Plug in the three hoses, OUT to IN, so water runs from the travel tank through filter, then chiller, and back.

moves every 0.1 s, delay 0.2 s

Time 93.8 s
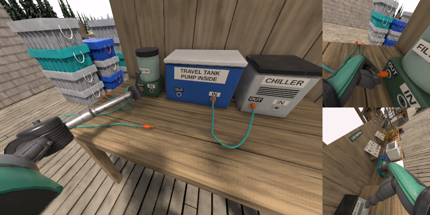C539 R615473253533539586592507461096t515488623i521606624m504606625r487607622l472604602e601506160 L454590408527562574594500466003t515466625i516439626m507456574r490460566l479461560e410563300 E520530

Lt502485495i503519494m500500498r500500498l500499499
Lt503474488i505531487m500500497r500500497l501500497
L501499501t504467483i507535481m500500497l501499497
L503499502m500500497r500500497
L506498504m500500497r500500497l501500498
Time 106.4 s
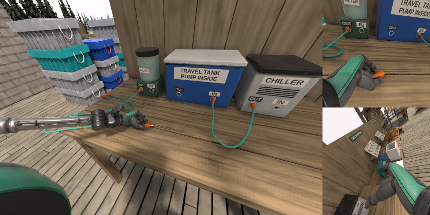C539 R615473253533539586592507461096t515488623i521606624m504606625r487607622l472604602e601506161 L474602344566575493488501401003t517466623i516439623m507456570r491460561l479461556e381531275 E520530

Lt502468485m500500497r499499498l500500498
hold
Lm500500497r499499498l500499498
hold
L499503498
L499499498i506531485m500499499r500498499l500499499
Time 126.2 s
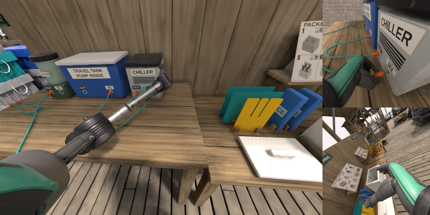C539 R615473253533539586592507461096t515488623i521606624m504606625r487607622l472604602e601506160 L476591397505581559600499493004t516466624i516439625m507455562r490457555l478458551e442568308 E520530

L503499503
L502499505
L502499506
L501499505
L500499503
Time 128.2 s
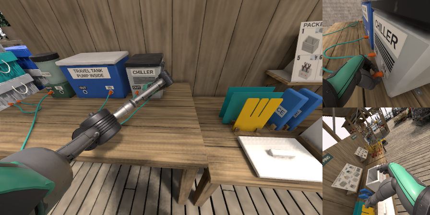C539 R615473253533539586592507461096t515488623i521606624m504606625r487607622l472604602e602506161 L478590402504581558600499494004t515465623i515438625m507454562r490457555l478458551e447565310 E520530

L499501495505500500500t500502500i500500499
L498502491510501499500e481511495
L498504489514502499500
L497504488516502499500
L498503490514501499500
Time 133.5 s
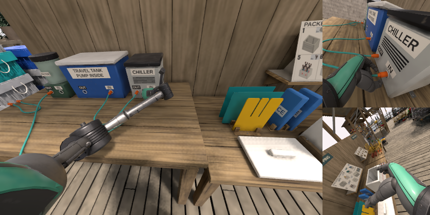C539 R615473253533539586592507461096t515488623i521606624m504606625r487607622l472604602e601506160 L477589397505563577600500494016t515475624i515431625m507457573r490459565l479461559e437573305 E520530

L498492491m500500501
L497487487500501500500
L495481480500503500500
L491477472499506500500
L486474465498511500500
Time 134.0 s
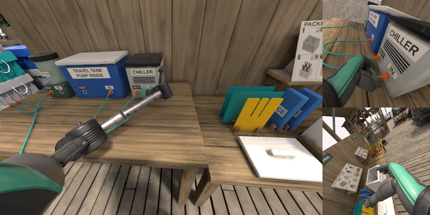C539 R615473253533539586592507461096t515488623i521606624m504606625r487607622l472604602e601506160 L477585393506563578600500492015t515475624i516431625m506457574r490459566l479461559e434572305 E520530

L482474460498514500500e451492485
L479474457498517500500e445487480
L477474456498519501500e442482475
L479476459497518501500e446478474
L482480464497516501500
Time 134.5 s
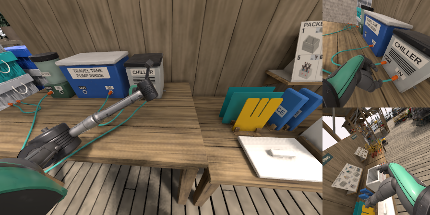C539 R615473253533539586592507461096t515488623i521606624m504606625r487607622l472604602e601506160 L469572374523565573596500470015t515475624i516431625m506457574r490459566l479461559e414570299 E520530

L487485474498512500500
L491489482499508500500
L496494491499504500500
hold
L500500500
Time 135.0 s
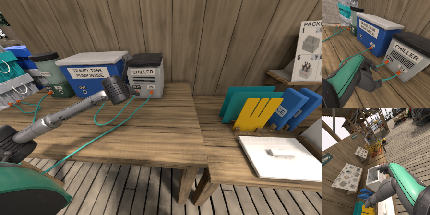C539 R615473252533539586592507461096t515488623i521606624m504606625r487607622l472604602e601506161 L463563359537567565587500450015t515475624i516431625m506457574r490459566l479461559e393558287 E520530

hold
hold
hold
B500502500
B499506501
B499510502
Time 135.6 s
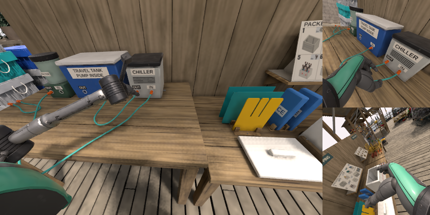C539 R615473252533539586592507461096t515488623i521606624m504606625r487607622l472604602e601506160 L463563359537567564587500450015t515475624i516431625m506457574r490459566l479461559e392557286 E520530

B499513502
B499517502
B498520503
B498524504
B498527504
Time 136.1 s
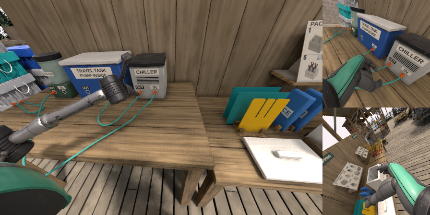C539 R615473252533539586592507461096t515488623i521606624m504606625r487607622l472604602e602506160 L463563359537567564587500450015t515475624i516431625m506457574r490459566l479461559e393557286 E520530

B497530504
B496533505
B496536506
B497539506
B497542506
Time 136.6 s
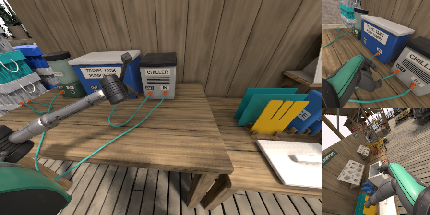C539 R615473253533539586592507461096t515488623i521606624m504606625r487607622l472604602e603506160 L463563359537567564587500450015t515475624i516431625m506457574r490459566l479461559e394557286 E520530

B496545507
B495548507
B495550507
B495552508
B495554509
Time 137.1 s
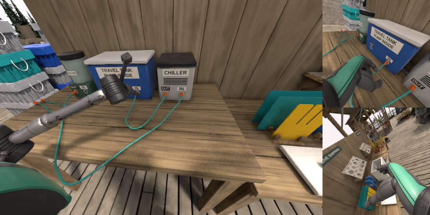C539 R615473253533539586592507461096t515488623i521606624m504606625r487607622l472604602e603506159 L463563359537567564587500450015t515475624i516431625m506457574r490459566l479461559e395557286 E520530

B494557509
B494559508
B494560509
B495561509
B494562509
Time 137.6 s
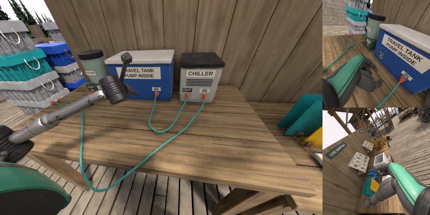C539 R615473253533539586592507461096t515488623i521606624m504606625r487607622l472604602e604506159 L463563359537567564587500450015t515475624i516431625m506457574r490459566l479461559e395557286 E520530

B494563509
B494564510
B494565510
B493566510
B493566510
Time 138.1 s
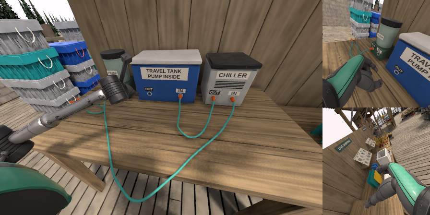C539 R615473252533539586592507461096t515488623i521606624m504606625r487607622l472604602e604506159 L463563359537567564587500450015t515475624i516431625m506457574r490459566l479461559e395557286 E520530

B494567510
B494566510
B494566510
B493565510
B493565510
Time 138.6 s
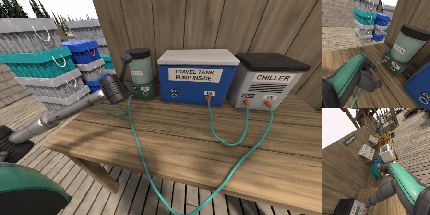C539 R615473252533539586592507461096t515488623i521606624m504606625r487607622l472604602e601506160 L463563359537567564587500450015t515475624i516431625m506457574r490459566l479461559e392557286 E520530

B494564510
B494562509
B494561509
B494560509
B495559509
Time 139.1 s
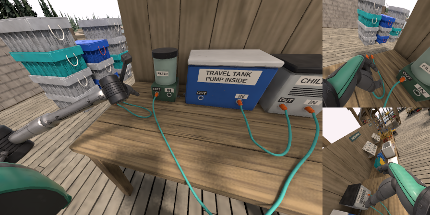C539 R615473252533539586592507461096t515488623i521606624m504606625r487607622l472604602e602506161 L463563359537567564587500450015t515475624i516431625m506457574r490459566l479461559e392557286 E520530

B495556508
L500500500 B495554508
B495552508
B495550508
B495548507
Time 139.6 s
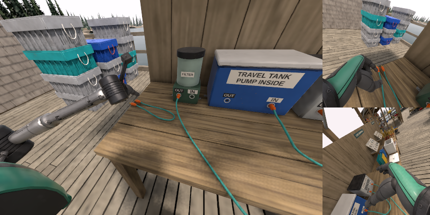C539 R615473253533539586592507461096t515488623i521606624m504606625r487607622l472604602e604506159 L463563359537567564587500450015t515475624i516431625m506457574r490459566l479461559e395557286 E520530

B495546507
B496543506
B497539506
B497536506
B497533505
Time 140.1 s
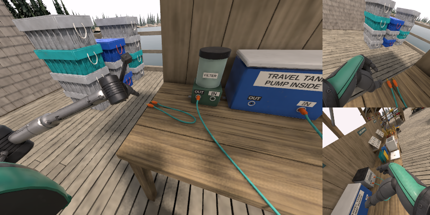C539 R615473253534539586592507461096t515488623i521606624m504606625r487607622l472604602e602506160 L463563359537567564587500450015t515475624i516431625m506457574r490459566l479461559e392557286 E520530

B497530504
B497527504
B498524504
B498521503
B499517502
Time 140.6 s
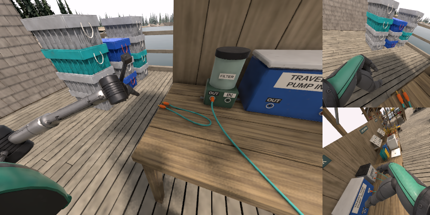C539 R615473253533539586592507461096t515488623i521606624m504606625r487607622l472604602e603506160 L463563359537567564587500450015t515475624i516431625m506457574r490459566l479461559e394557286 E520530

B499513502
B499509502
B499506501
hold
hold
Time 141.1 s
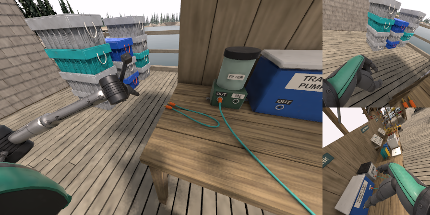C539 R615473253534539586592507461096t515488623i521606624m504606625r487607622l472604602e602506160 L463563359537567564587500450015t515475624i516431625m506457574r490459566l479461559e392557286 E520530

hold
E498500
E481500
E454500
E429500
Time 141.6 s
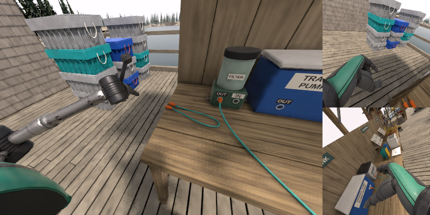C539 R615473253533539586592507461096t515488623i521606624m504606625r487607622l472604602e601506161 L462563359537567564587500450015t515475624i516431625m506457574r490459566l479461559e392557286 E520530

E422499
E438499
hold
hold
hold
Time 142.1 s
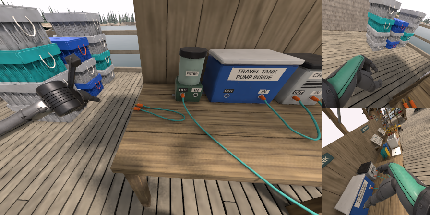C539 R603473284507539592599507489096t515488623i521606624m504606625r487607622l472604602e616506192 L426563343517567572597500477015t515475624i516431625m506457574r490459566l479461559e379557253 E503530

hold
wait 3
Rm500497500
Ri498500500m500480498r500487501l500497502
Ri496500500m500453483r500460494l502476507
Ri495500500m502444459r502439468l506444494
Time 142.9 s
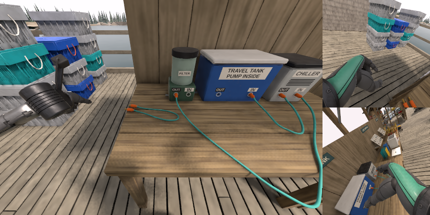C539 R599473290502539592600507495096t515488623i521606624m504604625r487606622l472604602e618506199 L420563339513567573598500483015t515475624i516431625m506457574r490459566l479461559e378557246 E500530

Rm503461454r503449451l507439465
Ri498500500m502485467r502476453l504462454
Rr501496474l501490464
Rl500500488
Rr500500498l501500497
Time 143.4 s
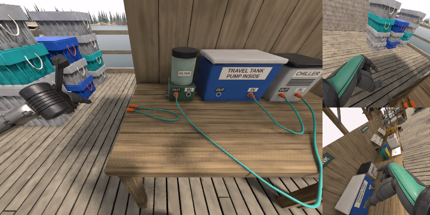C539 R599473290502539592600507495072t515488623i516605624m506544576r490540571l478537569e618506199 L420563339513567573598500483015t515475624i516431625m506457574r490459566l479461559e378557246 E500530

R501501501r500500499l501500498
R503504506499498501500l501500498
R506510514498496501500l501501499
R509517524497493502500l500501499e511515513
R509525533497489502500e514522518
R507532542496486502500e516527524
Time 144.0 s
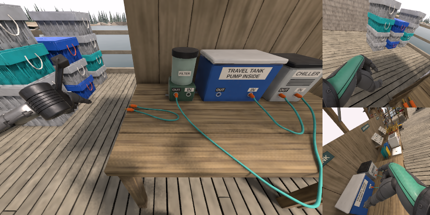C539 R600474292500540592600507496072t515488623i516605624m506544575r490540566l479538561e619508201 L420563339513567573598500483015t515475624i516431625m506457574r490459566l479461559e378557246 E500530

R500540550495483502500
R490547557495480501500
R476553561495477499500e511536545
R460556562496474498500e507537550
R443558560497471496500e502537553
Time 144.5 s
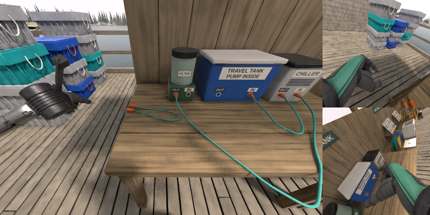C539 R601493315475547585597511522072t515488623i515606624m506544575r490540566l479539560e626521214 L420563339513567573598500482015t515475624i516431625m506457574r490459566l479461559e378557246 E500530

R430560554498471495500e495532554
R422562545497473494500e490528552
R419564534497475493500e486526549
R419561524498476493500e483524544
R420557513499477493500e480521540
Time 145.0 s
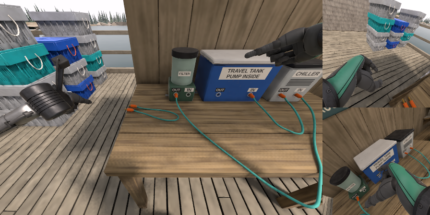C539 R571523343443555561577508564072t515488623i515606624m506544575r490540566l479539560e626539241 L420563339513567573598500483015t515475624i516431625m506457574r490459566l479461559e378557246 E500530

R425549504499479493500e480516535
R434541497500482494500e481513529
R447532494501485495500e484510523
R461523493501489496500e488507516
R476513495500493498500e493504510
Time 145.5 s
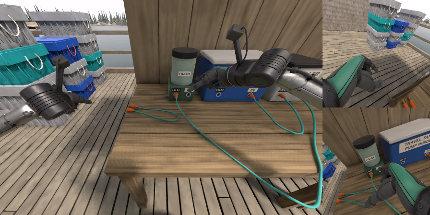C539 R532551348432565535548502588072t515488623i515606624m506544575r490540566l479539560e617549260 L420563339513567573598500483015t515475624i516431625m506457574r490459566l479461559e378557246 E500530

R490505497500497499500
hold
hold
hold
hold
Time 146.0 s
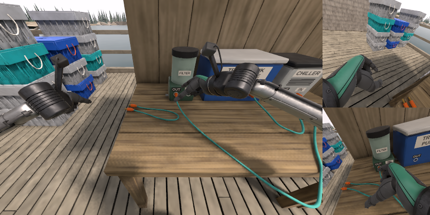C539 R521557346431567528538500593072t515488623i515606624m506544575r490540566l479539560e613550265 L420563338513567573598500483015t515475624i516431625m506457574r490459566l479461559e378557246 E500530

R495503502t500504501i500496501
R489506506500499500500t500510501i500491501
R480512512500498500500t500511501i500489501
R473516517500498500500t500513500i500487500
R464521522500497499500t500512500i500487500
R459523526500497499500t500513500i500487500
